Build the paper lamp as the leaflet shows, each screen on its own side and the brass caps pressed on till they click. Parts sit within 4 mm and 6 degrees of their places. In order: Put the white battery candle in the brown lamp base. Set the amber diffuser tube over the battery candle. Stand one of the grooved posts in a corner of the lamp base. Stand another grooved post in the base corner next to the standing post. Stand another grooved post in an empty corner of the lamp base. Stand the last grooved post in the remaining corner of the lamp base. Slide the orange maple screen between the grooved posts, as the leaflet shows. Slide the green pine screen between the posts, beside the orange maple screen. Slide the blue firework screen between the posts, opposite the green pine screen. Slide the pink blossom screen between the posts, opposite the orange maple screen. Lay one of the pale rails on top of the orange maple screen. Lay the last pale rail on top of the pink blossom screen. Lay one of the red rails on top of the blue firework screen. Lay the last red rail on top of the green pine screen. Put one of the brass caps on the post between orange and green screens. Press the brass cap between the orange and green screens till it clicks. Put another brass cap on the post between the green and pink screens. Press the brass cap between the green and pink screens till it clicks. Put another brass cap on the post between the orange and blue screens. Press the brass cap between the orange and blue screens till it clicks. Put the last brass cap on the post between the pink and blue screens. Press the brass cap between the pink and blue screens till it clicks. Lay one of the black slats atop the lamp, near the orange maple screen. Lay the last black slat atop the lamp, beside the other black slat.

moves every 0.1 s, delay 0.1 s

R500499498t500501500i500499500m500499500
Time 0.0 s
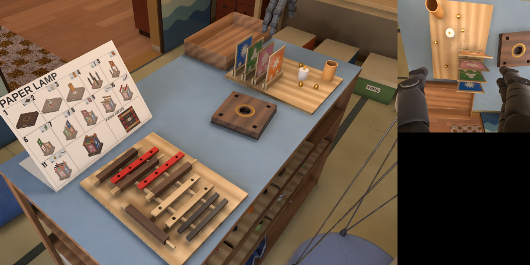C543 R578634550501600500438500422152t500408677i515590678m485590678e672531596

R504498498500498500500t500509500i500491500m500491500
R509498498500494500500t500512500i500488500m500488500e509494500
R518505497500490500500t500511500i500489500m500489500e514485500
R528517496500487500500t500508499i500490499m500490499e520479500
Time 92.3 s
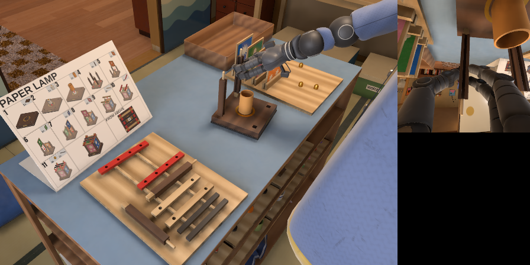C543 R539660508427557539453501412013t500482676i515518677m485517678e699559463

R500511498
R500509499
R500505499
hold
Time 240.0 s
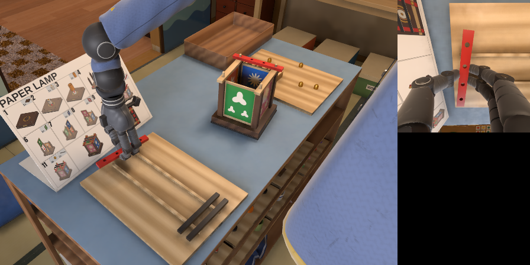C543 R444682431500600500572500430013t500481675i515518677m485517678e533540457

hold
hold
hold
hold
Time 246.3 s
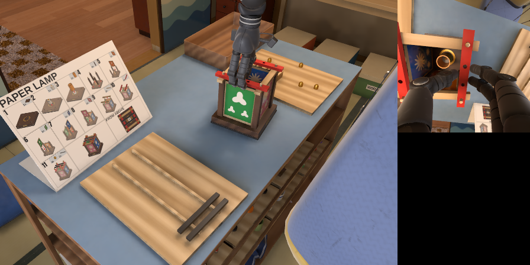C543 R536648472498600495454495411022t500477676i515522678m485521678e637522490

Rt500498501m500503500
R500495499e501495500
R500487499i500501501
R500482499t500499500i500501500
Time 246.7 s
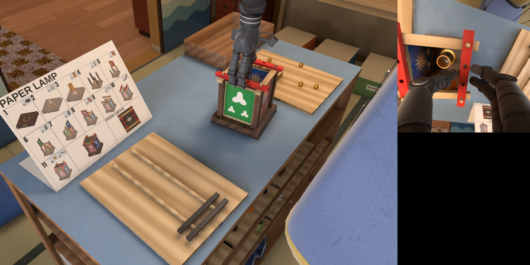C543 R536647473497600495454495411027t500475677i515524678m485524678e637521490

R500483498
R500487499
hold
hold
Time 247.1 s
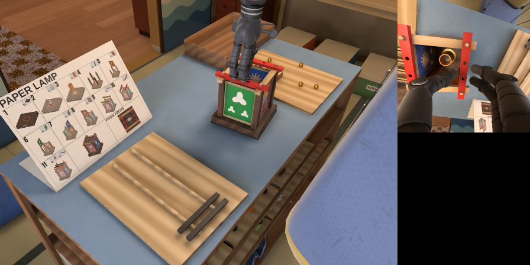C543 R536641473497600496454495411028t500474677i515524678m485524678e638517490

hold
Rt500497501i500504501m500504501
Rt500481506i500519505m500519505
Rt500462506i500539505m500542505
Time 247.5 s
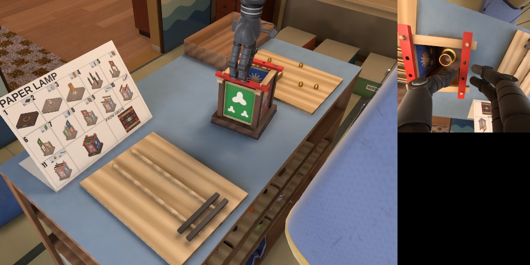C543 R536641473498600495454495411031t500472677i515526678m485526679e638517490

Rt500446501i500556500m500551501
Rt500454496m500548495
Rt500472495i500530495m500530494
Rt500485495i500513496
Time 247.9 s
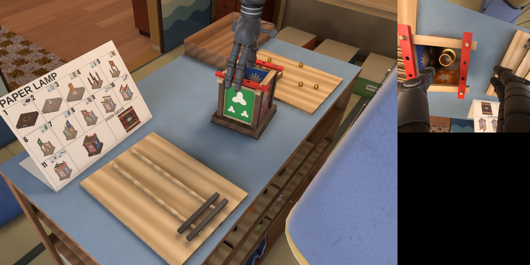C543 R536641473497600495454495411142t500417680i515581681m485581681e638517490

hold
hold
R502490503501503500500t500508500i500493500m500492500
R505482510501506500500t500512500i500488500m500488500
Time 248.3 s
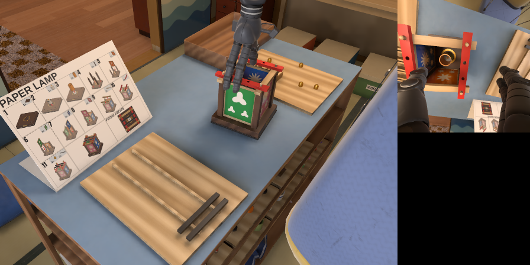C543 R536641473498600495454495412152t500408677i515590678m485590678e638517490

R511482524500508500500t500512500i500488500m500489500
R517489537500510499500t500509499i500489499m500490499
R520497545500511499500t500507500i500489500m500490500e520498497
R520503547501511499500t500506500i500488500m500489500e516499497
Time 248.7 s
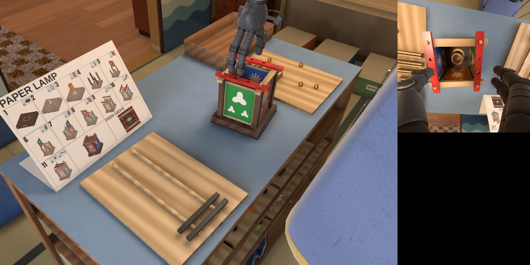C543 R542635485497600496442495418129t500423677i515574678m485575678e645515489

R520507548501511499500t500506500i500488500m500489500
R520510547501511499500t500507500i500488500m500489500
R521512546501511499500t500508500i500488500m500489500
R520514545502510499500t500508500i500488500m500489500
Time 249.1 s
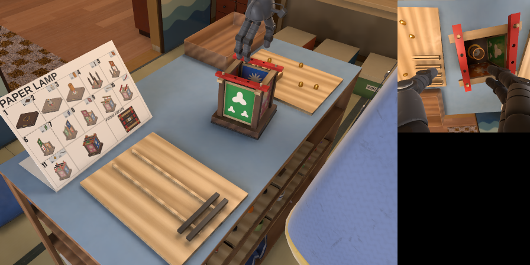C543 R551640509498600496429496430105t500432677i515558678m485560678e652517488

R520515546502509499500t500508500i500488499m500489500e501509500
R520516545501509499500t500509500i500488494m500489498e499507501
R520518545501510499500t500509499i500488488m500488492e497510502
R519519545502510499500t500510499i500487483m500488487e494512503
